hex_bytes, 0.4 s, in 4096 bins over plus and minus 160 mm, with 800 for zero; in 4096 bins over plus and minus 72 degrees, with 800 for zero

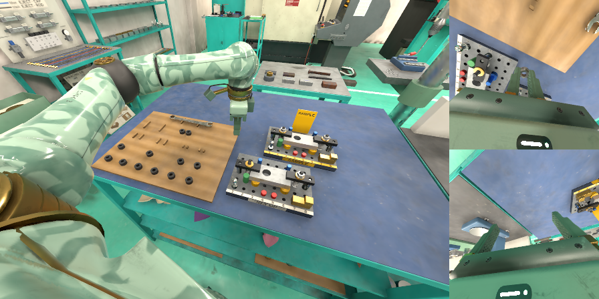R 497 264 130, 26 87 41, -84 -1 54, 110. L 41 344 438, 0 100 1, 7 -1 100, 16. Base. Camera 1323, 0 71 70, 100 0 0

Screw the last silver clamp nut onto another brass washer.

8008008008008008000006DD4CE7DC7F2806497FFF800800800
